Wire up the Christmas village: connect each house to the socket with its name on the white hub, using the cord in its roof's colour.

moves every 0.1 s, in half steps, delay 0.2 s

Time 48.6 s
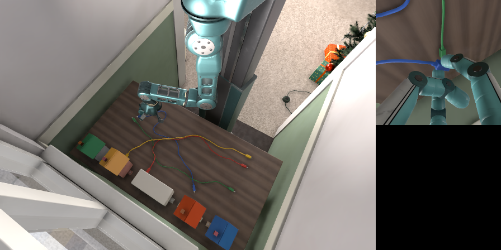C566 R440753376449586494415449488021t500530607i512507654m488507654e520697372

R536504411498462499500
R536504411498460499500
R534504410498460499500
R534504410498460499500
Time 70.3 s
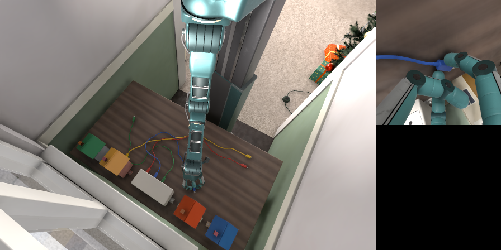C566 R505768291507591458514458410026t500529606i514508654m485509654e510697364

Ri489494495m510494496
Ri488493494m511493495
Ri487492493m513493494
Ri486492492m514492492
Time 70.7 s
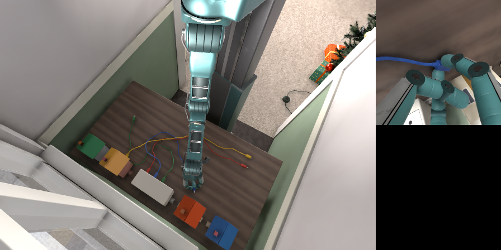C566 R505767291507590458514457411022t500529606i512507654m487507654e510697364

hold
hold
R503480500
R508456496499504502500
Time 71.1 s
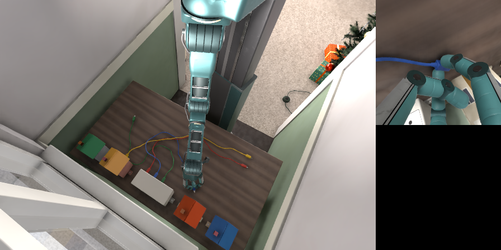C566 R505768291507590458514457411021t500529606i511506654m488507654e510697364

R529440482492514501500
R551444471488524499500
R566456460486532499500
R574472454488536499500
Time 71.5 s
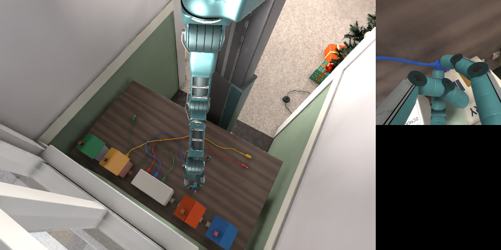C566 R507760290504590456510456411021t500529606i511506654m488507654e511697365

R578488452493538499500
R576496450497540500500
R578502449500540500500
R578504449501540498500
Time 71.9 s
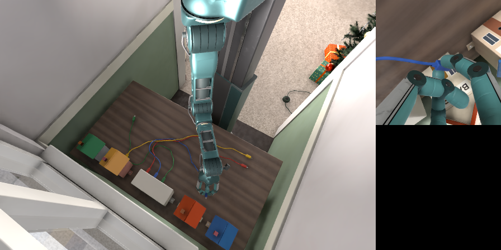C566 R522753281493586450489449415021t500529606i511506654m488507654e513697360

R575504452500538497500
R568504454498534499500
R546502457498526499500
R522500462498518499500
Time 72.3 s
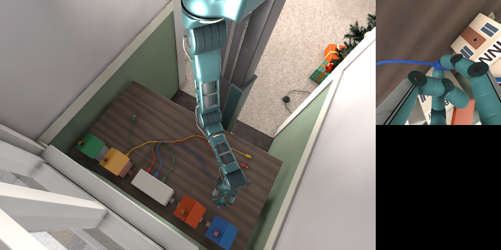C566 R537753271479586454466449421021t500529606i511506654m488507654e521693346

R507500478
R502502491
hold
hold
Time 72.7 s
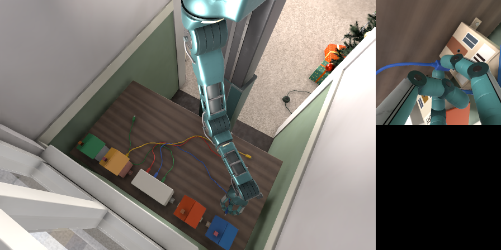C566 R543753264472586456455448427021t500529606i511506654m488507654e526688337

hold
hold
hold
hold
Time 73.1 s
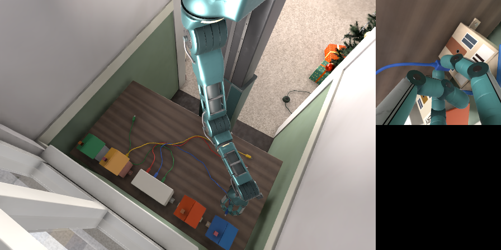C566 R543753264473586456455448427021t500529606i511506654m488507654e526688337

R502510494501502498500
R505518486503504500500
R508526481504506498500
R508530476504506498500
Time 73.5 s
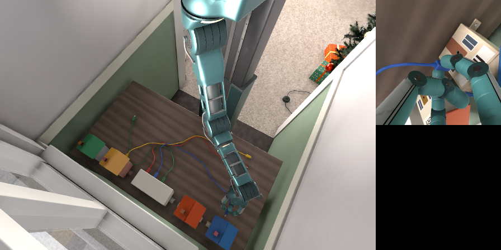C566 R544754263473586457454449427021t500529606i511506654m488507654e526688336

R504528478502504497500
R501518483502502497500
R497510488501502498500
R497504490
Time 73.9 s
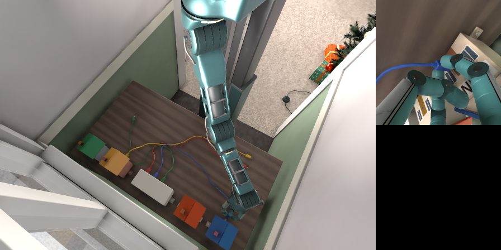C566 R545760259473587460451451428021t500529606i511506654m488507654e529683329

R495502494
R495500494
R495502494
R496502492
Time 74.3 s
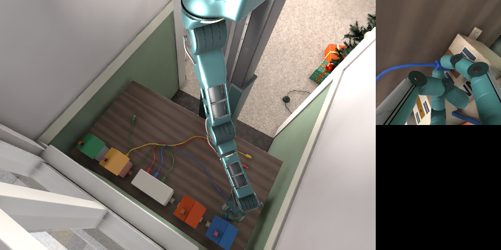C566 R544760257473588460450452428021t500529606i511506654m488507654e529681326

R496502492
R495502491
R493502489
R491502485
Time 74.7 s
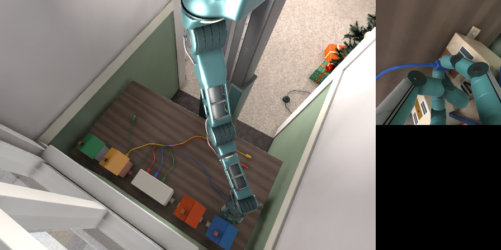C566 R543760256473588460451452428021t500529606i511506654m488507654e529680324

R491502483
R489502481i498499499m505497498
R489504479i497498498m508496496
R487504477t500500498i495497498m511494495
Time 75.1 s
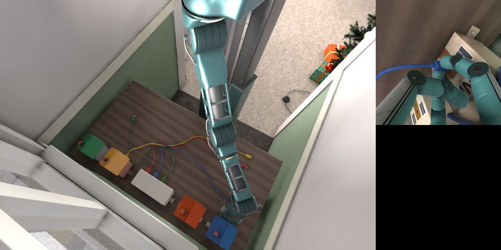C566 R543760255473588461451452427021t500529606i510506653m488507654e529679323

R485502473t500500497i494496497m513493494
R485502471i492495497m513493494
Ri490494495
R489504481
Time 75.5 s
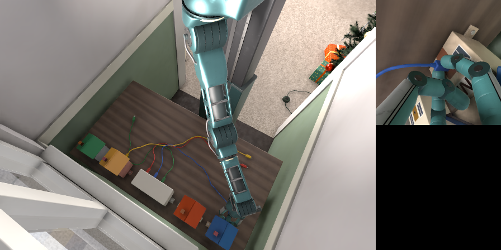C566 R542760253473588461451453427021t500529604i511506653m488507653e529677321

R494502488
R500502497
R501502498
hold
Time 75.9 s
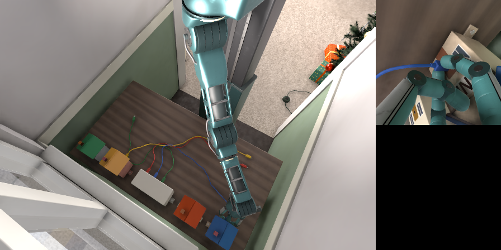C566 R542760254473588461451452427021t500529603i511506653m488507654e529677321

hold
hold
Rt500499499i507504500m494504500
hold
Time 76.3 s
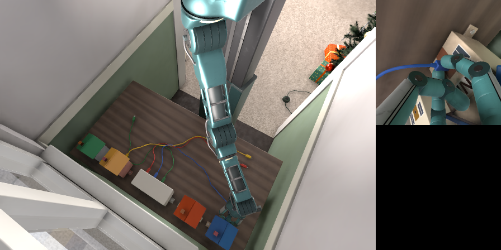C566 R542760254473588460450452428021t500529603i511507653m488507654e529679322

Ri506504499m494504499
R498502499t500500501i507504500m493504500
Ri503502500m498501500
Rt500501502
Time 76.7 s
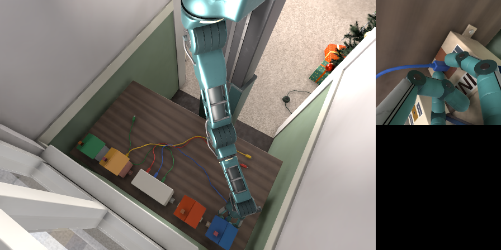C566 R542760253473588460450452428029t500528602i517510653m482510653e529678322

Rt500501502i501501501m502499500
Rt500501503i500500501
Ri499500500
Ri498499499
Ri497499499
